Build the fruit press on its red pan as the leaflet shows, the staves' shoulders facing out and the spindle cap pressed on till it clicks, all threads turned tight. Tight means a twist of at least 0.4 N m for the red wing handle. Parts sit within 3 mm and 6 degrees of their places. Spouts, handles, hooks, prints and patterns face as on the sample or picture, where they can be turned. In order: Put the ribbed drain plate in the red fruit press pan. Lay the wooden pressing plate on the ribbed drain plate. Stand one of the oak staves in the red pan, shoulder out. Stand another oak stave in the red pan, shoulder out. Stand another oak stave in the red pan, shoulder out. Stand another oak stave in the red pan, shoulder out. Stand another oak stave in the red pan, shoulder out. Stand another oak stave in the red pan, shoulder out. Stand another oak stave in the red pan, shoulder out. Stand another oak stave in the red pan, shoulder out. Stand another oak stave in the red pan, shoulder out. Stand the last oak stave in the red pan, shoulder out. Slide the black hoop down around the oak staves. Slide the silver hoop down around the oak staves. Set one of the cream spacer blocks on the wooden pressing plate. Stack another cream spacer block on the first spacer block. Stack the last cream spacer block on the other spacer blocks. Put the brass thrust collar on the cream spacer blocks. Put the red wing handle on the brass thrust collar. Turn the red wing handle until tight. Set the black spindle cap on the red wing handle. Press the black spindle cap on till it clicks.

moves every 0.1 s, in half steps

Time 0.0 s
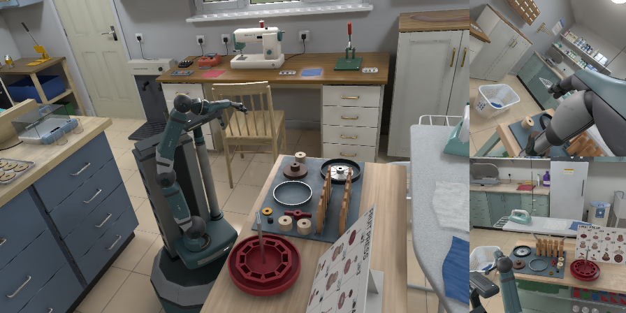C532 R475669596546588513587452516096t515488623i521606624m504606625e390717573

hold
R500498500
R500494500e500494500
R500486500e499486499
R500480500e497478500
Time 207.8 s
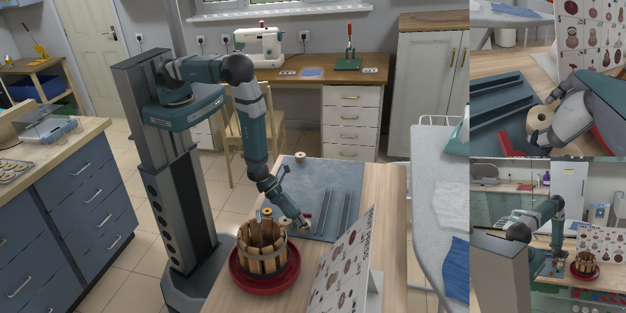C532 R529718479545588512526500404036t515512625i515582625m506544574e490584504

R504520501
hold
R500502500
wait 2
Rt500506500i500495500
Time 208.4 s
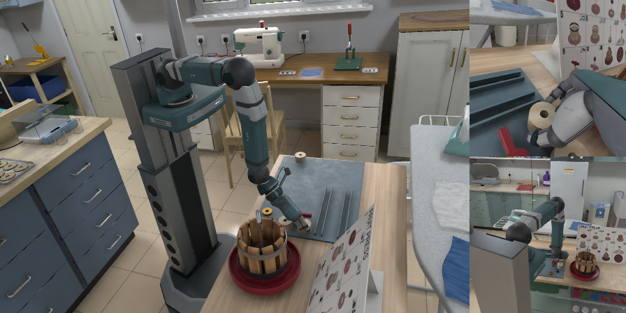C532 R530720479545588512526500404036t515512625i515582625m506544574e490587504

hold
Ri500495500
Rt500504500i500495500
Rt500504500
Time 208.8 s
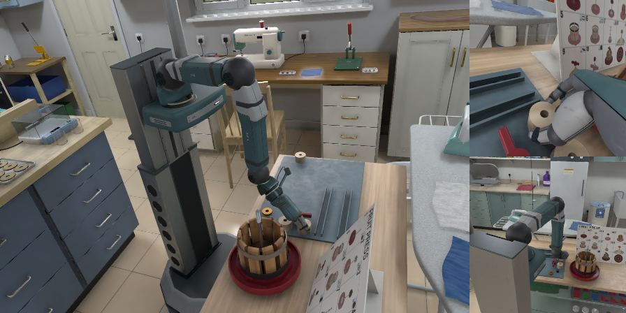C532 R530720479545588512526500404028t515517625i515577625m506544574e490587504

Rt500502500i500498500
Rt501508499i501492499m500500498
Rt501514497i502486498m500500497
Rt501515497i502485497m500500497
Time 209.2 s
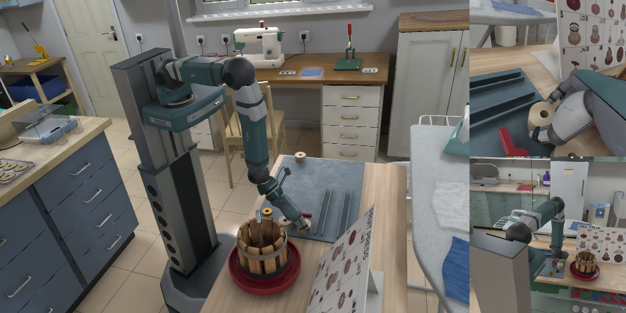C532 R530720479545588512526500404026t515519625i515575625m506544573e490587504

Rt501517497i502484497m500500497
Rm500500497
Ri501484497m500500497
Rm500500497
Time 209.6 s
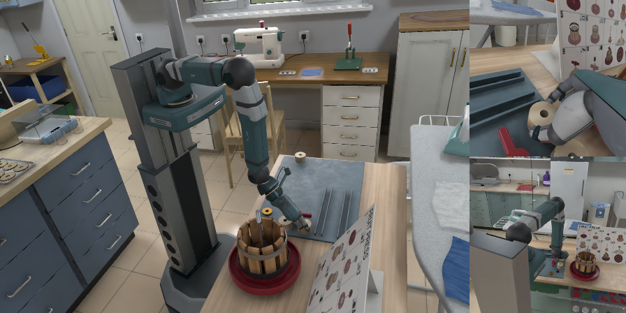C532 R530720479545588512526500404025t516519624i516575625m506544569e490587504

R499496499
R496474496m500500497
R493446490500502500500
R482420476500508500500m500500497
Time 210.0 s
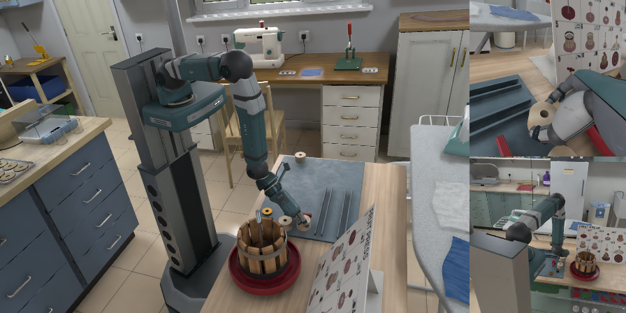C532 R528712477545588512525500403025t516519624i515575625m506544565e489581504

R469404460500512500500
R461396452500514500500
R458394449500514500500m500501499
R454394447500516500500
